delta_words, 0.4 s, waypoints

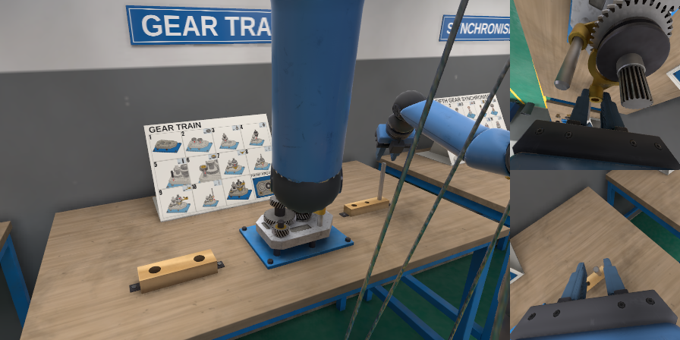R 392 315 957, 7 77 64, 99 0 -11, 33. L 193 325 816, 45 83 33, -58 -1 82, 24. Base. Camera 493, 0 35 94, 100 1 0

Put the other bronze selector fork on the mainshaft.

R right 0 L left 9 up 1 near 3 tipaway 0 close 24
